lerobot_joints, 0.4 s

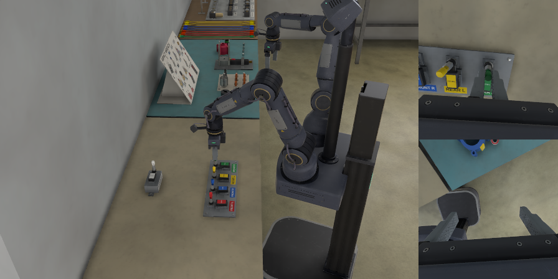R joints -12 3 -27 89 -18 83 -14, 377 -389 246, 0 0 -100, 0 -100 0, 110. L joints -2 19 -2 112 -25 51 37, 409 239 72, 0 0 -100, 35 -94 0, 11. Torso joints 497. Base. Camera -231 1576 1177, 37 -74 -57, -90 -43 -3
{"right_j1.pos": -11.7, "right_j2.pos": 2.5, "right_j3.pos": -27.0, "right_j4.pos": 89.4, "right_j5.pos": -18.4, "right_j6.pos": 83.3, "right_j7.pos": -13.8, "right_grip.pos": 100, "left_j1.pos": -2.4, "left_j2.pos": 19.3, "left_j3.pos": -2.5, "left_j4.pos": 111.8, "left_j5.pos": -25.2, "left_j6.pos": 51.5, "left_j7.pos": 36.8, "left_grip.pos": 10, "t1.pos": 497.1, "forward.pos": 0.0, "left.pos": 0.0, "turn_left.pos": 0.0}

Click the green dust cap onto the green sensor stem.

{"right_j1.pos": -11.7, "right_j2.pos": 2.5, "right_j3.pos": -27.0, "right_j4.pos": 89.4, "right_j5.pos": -18.4, "right_j6.pos": 83.3, "right_j7.pos": -13.8, "right_grip.pos": 100, "left_j1.pos": -2.4, "left_j2.pos": 19.5, "left_j3.pos": -2.5, "left_j4.pos": 111.8, "left_j5.pos": -25.1, "left_j6.pos": 51.5, "left_j7.pos": 36.9, "left_grip.pos": 25, "t1.pos": 497.1, "forward.pos": 0.0, "left.pos": 0.0, "turn_left.pos": 0.0}
